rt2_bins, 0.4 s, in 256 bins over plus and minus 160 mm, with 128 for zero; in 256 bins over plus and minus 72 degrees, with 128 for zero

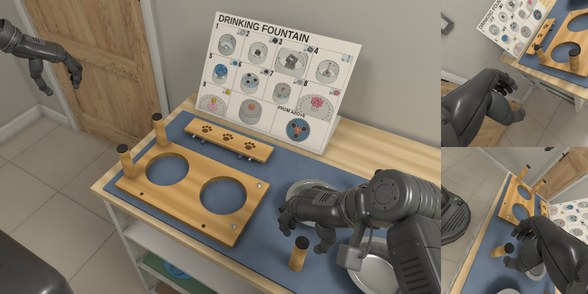R 397 -299 129, 0 -1 -100, 18 98 -1, 46, tips 15 16 124, 21 77 125, 4 77 125, -13 77 121, -28 80 109. L 440 350 215, 0 0 -100, -87 50 0, 46, tips 15 -16 124, 21 -77 125, 4 -78 125, -12 -78 122, -27 -80 109. Base. Camera 64 -334 681, 59 37 -71, 51 -86 -2

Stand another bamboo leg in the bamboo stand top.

0 129 128 103 128 128 129 167 128 133 128 128 123 128 128 123 128 128 122 128 128 121 128 128 128 128 128 128 128 132 128 128 128 128 128 128 128 128 128 128 128 128 128 128 128 128 128 128
